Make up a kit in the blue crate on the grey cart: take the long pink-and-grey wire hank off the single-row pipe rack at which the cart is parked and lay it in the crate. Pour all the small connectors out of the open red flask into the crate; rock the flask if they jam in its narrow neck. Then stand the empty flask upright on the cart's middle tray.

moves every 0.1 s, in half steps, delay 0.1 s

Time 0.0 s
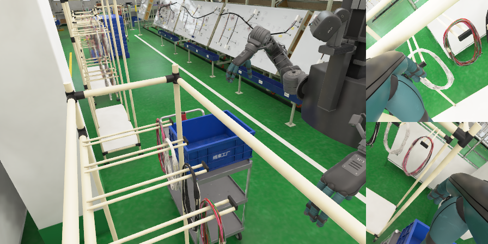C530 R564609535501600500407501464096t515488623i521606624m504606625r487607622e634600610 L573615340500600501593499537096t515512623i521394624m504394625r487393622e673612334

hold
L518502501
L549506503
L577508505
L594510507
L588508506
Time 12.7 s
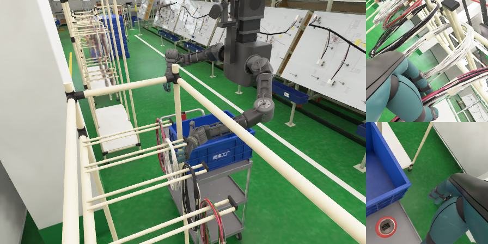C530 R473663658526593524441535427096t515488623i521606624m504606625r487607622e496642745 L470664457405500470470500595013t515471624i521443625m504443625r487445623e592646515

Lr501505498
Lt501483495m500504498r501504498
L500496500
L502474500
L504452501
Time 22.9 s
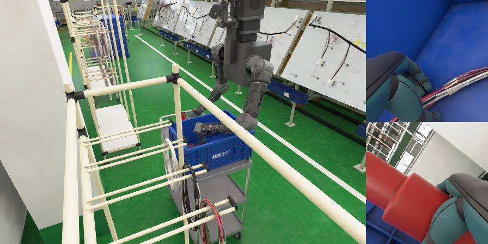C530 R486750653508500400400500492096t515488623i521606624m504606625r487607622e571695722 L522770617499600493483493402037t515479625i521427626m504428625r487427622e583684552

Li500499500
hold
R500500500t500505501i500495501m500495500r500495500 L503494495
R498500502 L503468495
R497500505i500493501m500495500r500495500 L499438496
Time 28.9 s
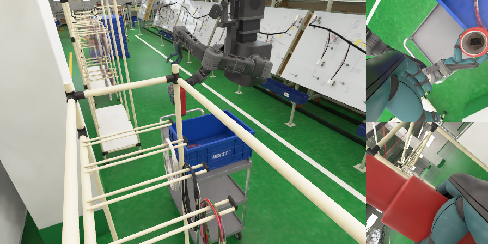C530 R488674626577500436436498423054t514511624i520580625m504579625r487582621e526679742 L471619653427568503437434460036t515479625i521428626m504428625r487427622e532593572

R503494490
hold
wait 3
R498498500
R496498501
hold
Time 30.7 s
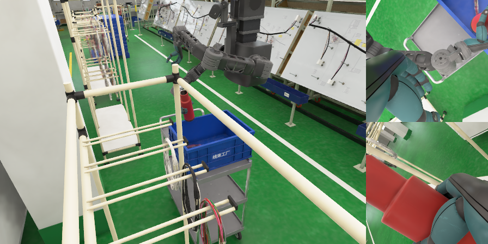C530 R500684607577514438438542433054t515511624i520580625m504580625r487582621e511670738 L471619653427568503437434460036t515479625i521428626m504428625r487427622e532593572

R555526492546506483500
R558530498546508481500
R561538506544508482500
R564544509544508480500
R567548515544508480500e492500485
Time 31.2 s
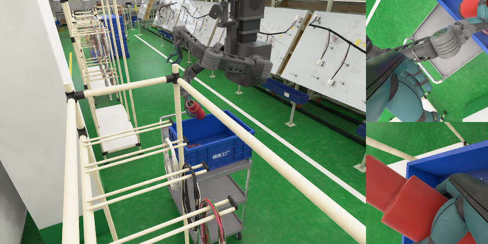C530 R515694607576525441445573460054t515511624i520580625m504580625r487582621e507667736 L471619653427568503437434460036t515479625i521428626m504428625r487427622e532593572

R569544519544508480500
R572540524543508478500
R573536528543510478500
R575534532543510478500
R575530534541510476500
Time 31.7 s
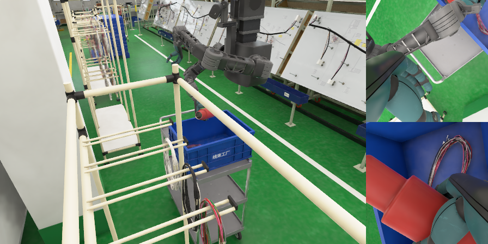C530 R534704614577532445459591495054t515511624i520580625m504580625r487582621e507669732 L471619653427568503437434460036t515479625i521428626m504428625r487427622e532593572

R578528537541510474500
R581522541539510474500
R579520541537510477500e509512495
R568516537535508477500
R539510521535504477500
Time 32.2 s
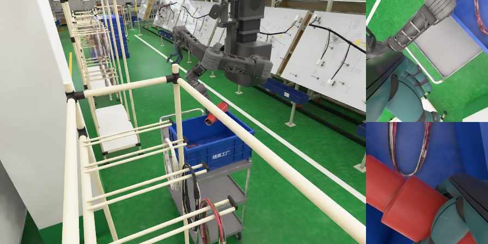C530 R554710624579532448481594529054t515511624i521580625m504580625r487582621e510673731 L471619653427568503437434460036t515479625i521428626m504428625r487427622e532594572

R510504503537502477500
R492500489535500477500
R488498486535498475500
R490498485535498475500
R488498484535500477500
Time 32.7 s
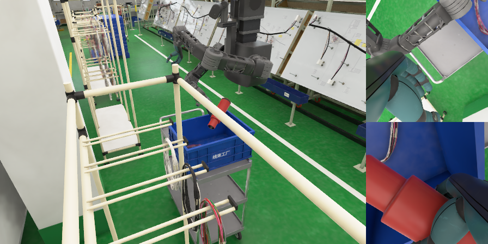C530 R554710623586529458501582557054t515511624i521581625m504580625r488582621e508675718 L471619653427568503437434460036t515479625i521428626m504428625r487427622e532593572

R485498482533500477500
R485500480531500477500
R490498485520500485500
hold
hold
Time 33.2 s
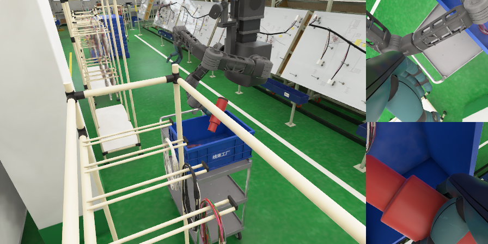C530 R552710619590523463512568572054t516511624i521581625m504580625r488582621e507676708 L471619653427568503437434460036t515479625i521428626m504428625r487427622e532593572

R500500500500500502500
R500500500
hold
hold
hold
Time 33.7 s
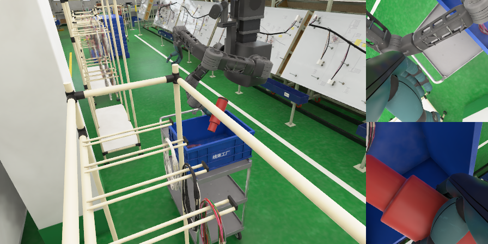C530 R552710619590524463512568572054t516511624i521581625m504580625r488582621e507676708 L471619653427568503437434460036t515479625i521428626m504428625r487427622e532593572

hold
hold
hold
R503498506493500505500
R507498509484500512500
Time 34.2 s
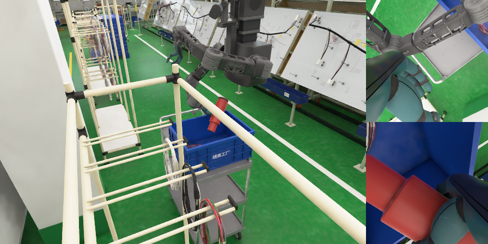C530 R552710620589524462511569571054t516511624i521581625m504580625r488582621e507676709 L471619653427568503437434460036t515479625i521428626m504428625r487427622e532593572

R510500517473500520500
R513500518465500523500
R513498522458500528500
R511496519452498533500
R491492505450496535500
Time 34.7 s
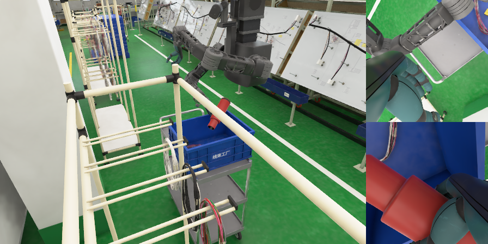C530 R555710624583531454492589545054t516511624i521581625m504580625r488582621e509674724 L471619653427568503437434460036t515479625i521428626m504428625r487427622e532593572

R466488487450494535500
R430480465448492534500t500532494m501487497
R408472452448488532500
R396464450448488532500e482474513
R397458454448488532500
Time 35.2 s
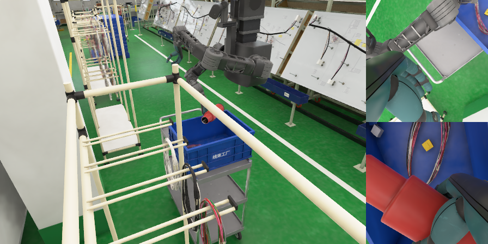C530 R537705615578531446463593500054t515511624i521580625m504580625r488582621e507670732 L471619653427568503437434460036t515479625i521428626m504428625r487427622e532593572

R402452461448488530500
R404448465447490528500
R407442471445490528500
R410440480445490526500
R416444490445492526500
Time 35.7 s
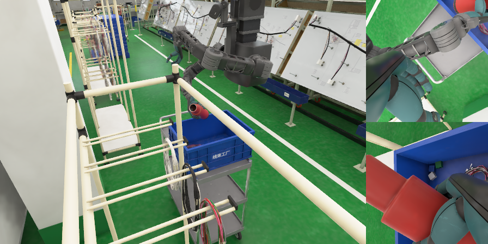C530 R513692607577524441444570455054t515511624i521580625m504580625r488582621e506666736 L471619653427568503437434460036t515479625i521428626m504428625r487427622e532593572

R421452499443492524500
R427462512443494524500
R431466526445494522500
R444468544450494521500
R455468557454496519500
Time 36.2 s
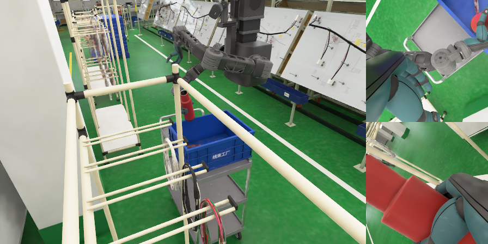C530 R495681611577510437437528427054t514511624i520580625m504580625r487582621e514672740 L471619653427568503437434460036t515479625i521428626m504428625r487427622e532593572

R468468561462498515500
R473474554467498513500
R480478543475498512500
R486484530481498509500
R492490517
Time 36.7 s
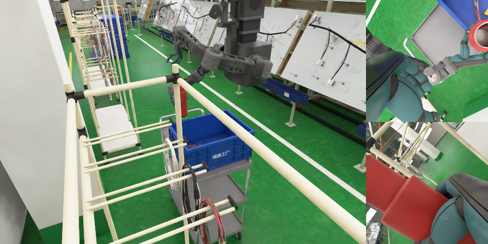C530 R488674624577502437437500423054t514511624i520580625m504579625r487582621e523677742 L471619653427568503437434460036t515479625i521428626m504428625r487427622e532593572

R497496506496498501500
hold
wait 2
Rt503533494i501482498m500487497r500493500
B500500498
B500497492
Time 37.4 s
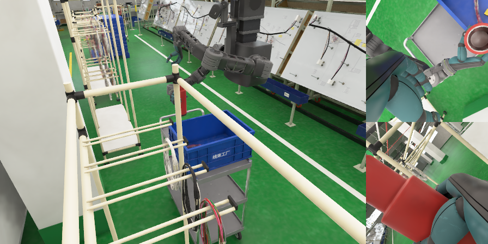C530 R488674625578501437437499422054t515511624i521580625m504579625r487582622e524677742 L471619653427568503437434460036t515479625i521428626m504428625r487427622e532593572

B500494484
B500490475
B500486466
B501482457
B502479449
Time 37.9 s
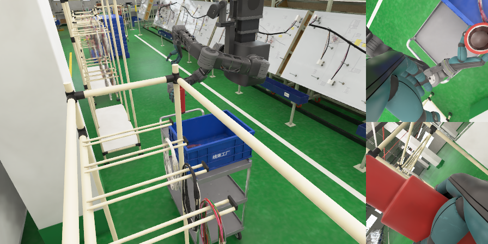C530 R485674638572501431431499428054t515511624i522580625m504579625r487582622e531677754 L470619668427568509434434465036t515479625i521428626m504428625r487427622e523593584

B502476442
B503473436
B505470430
B507467425
B510465420
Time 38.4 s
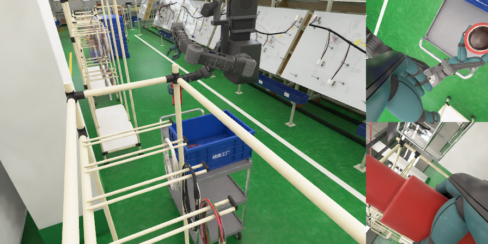C530 R478674675555501417417499445054t515511624i522580625m504579625r487582622e550677779 L471619707431568525428434481036t515479625i521428626m504428625r487427622e503593615

B512464417
B514464415
B517464413
B520465412
B522466413
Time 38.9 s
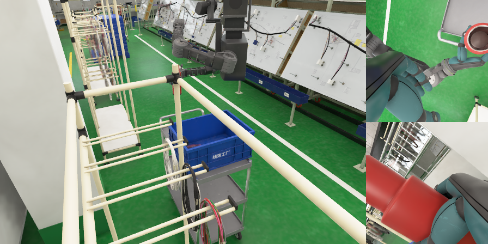C530 R478674725528501404404499472054t515511624i522580625m504579625r487582622e578677803 L481619758442568544425434503036t515479625i521428626m504428625r487427622e483593662

B523468414
B524471416
B524474419
B524477424
B523480429
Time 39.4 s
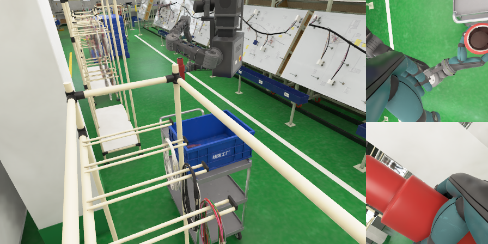C530 R488674772498501400400499502054t515511624i522580625m504579625r487582622e604677817 L500619803457568560430434525036t515479625i521428626m504428625r487427622e473593709

B522484434
B520487440
Rt504533494i499482498r500493499 B518489448
B515491456
B512494464
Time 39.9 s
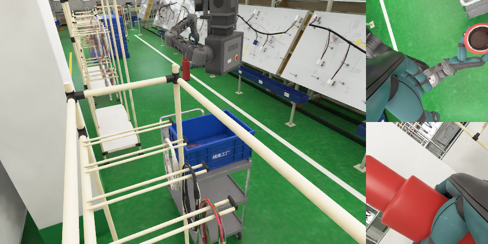C530 R500674801477501403403499523054t516511624i521580625m504579625r487581622e622677819 L518619828471568567437434540036t515479625i521428626m504428625r487427622e471593740

B509496472
B507497481
B504498490
hold
hold
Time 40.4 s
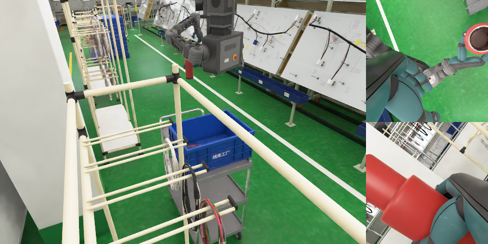C530 R505674809470501405405499530054t516511624i521580625m504579625r487581622e627677819 L525619836476568569440434544036t515479625i521428626m504428625r487427622e472593749

hold
Rt501533493m500488497r501493499
hold
hold
hold
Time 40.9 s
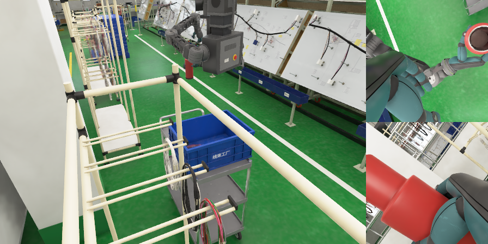C530 R505674809470501405405499530054t516511624i521580625m504579625r487581622e627677819 L525619835476568569440434544036t515479625i521428626m504428625r487427622e472593749

hold
R500500500 L500502500
R500506500e500508500 L500508500e500508500
R500516500e500516500 L500516500e500516500
R500524500e500526502 L500524500e500526500
R500530500e500532502 L500530500e500532500
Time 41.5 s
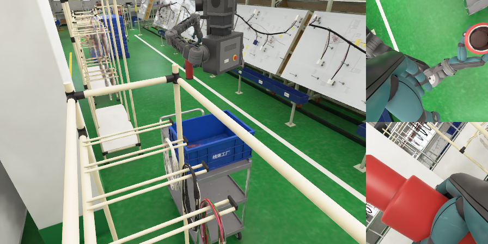C530 R505676809470501405405499530054t516511624i521580625m504579625r487581622e627680818 L525621835476568569440434544036t515479625i521428626m504428625r487427622e471596749

R500538500e500540502 L500540500e500540500
R500544500e500544500 L500546500e500544500
R500552500e500548498 L500552500e498550500
R500556500e497548496 L500556500e498552500
R500550500e500546498 L500552500e498548500
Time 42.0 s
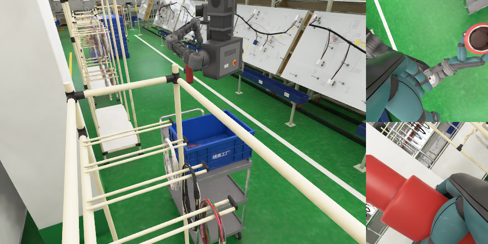C530 R505688809470501405405499530054t515511624i521580625m504579625r487581622e627692818 L525633835476568569440434544036t515479625i521428626m504428625r487427622e471608749

R500542500e500542500 L500544500e500544500
R498540500e500542502 L500540500e500542500
R498542500e500542502 L500544500e500544500
R500544500e500544500 L500546500e500544500
R500540502e500542500 L500542500e500542500
